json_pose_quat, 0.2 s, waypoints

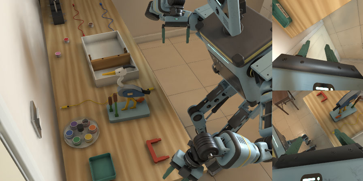R 328 -154 298, 26 58 -77, 90 -44 -2, 110. L 657 441 128, 50 -5 -86, -56 75 -36, 52. Base. Camera 970 829 1079, -28 -66 -70, -92 40 0
{"right": {"position": [0.328, -0.154, 0.298], "rotation": [0.187, -0.799, -0.497, -0.282], "gripper": 0.110}, "left": {"position": [0.657, 0.441, 0.128], "rotation": [0.235, -0.337, 0.905, -0.112], "gripper": 0.052}, "base": [0.000, 0.000, 0.000]}

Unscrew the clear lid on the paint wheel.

{"right": {"position": [0.329, -0.154, 0.297], "rotation": [0.188, -0.799, -0.497, -0.281]}, "left": {"position": [0.658, 0.441, 0.128]}, "base": [0.019, 0.012, -0.115]}
